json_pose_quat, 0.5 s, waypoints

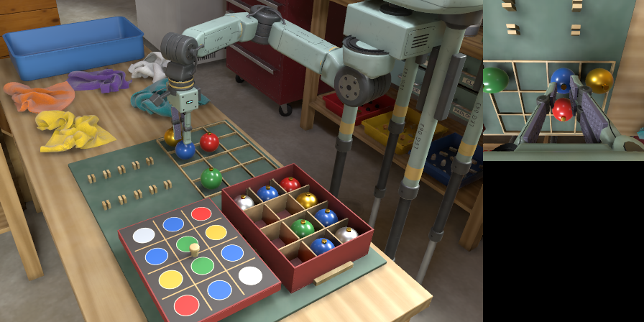R 648 -208 84, 0 0 -100, 1 -100 0, 22. Base. Camera 1076 776 751, -43 -69 -58, -86 52 2
{"arm": {"position": [0.648, -0.208, 0.084], "rotation": [0.001, 1.000, 0.006, 0.000], "gripper": 0.022}, "base": [0.000, 0.000, 0.000]}

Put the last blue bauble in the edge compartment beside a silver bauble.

{"arm": {"position": [0.647, -0.207, 0.080], "rotation": [0.003, 1.000, 0.006, 0.001], "gripper": 0.008}, "base": [0.000, 0.000, 0.001]}
